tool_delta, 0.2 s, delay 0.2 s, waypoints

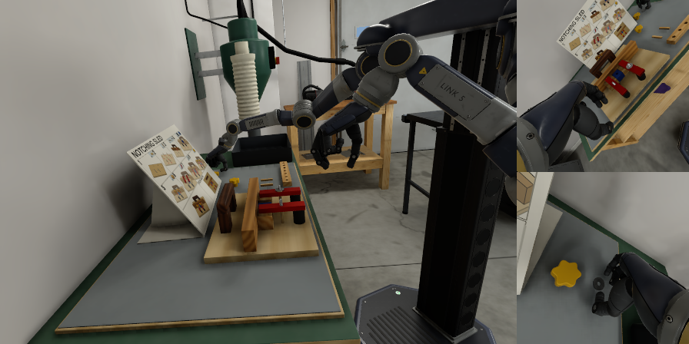R -239 400 1185, -2 100 1, -96 -2 29, 23, tips 16 21 107, 17 73 108, 6 44 74, -10 40 66, -21 39 59. L 160 201 581, 0 100 -1, 94 0 -34, 38, tips 15 -20 124, 24 -73 125, 7 -73 125, -10 -40 66, -21 -39 60. Base. Camera 417, -4 33 94, 99 11 0

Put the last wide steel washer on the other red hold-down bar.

R502500501500501499499m500500500l499500499 L500500500500501500501t500500500i500500500r500500500l501500499 B500500500
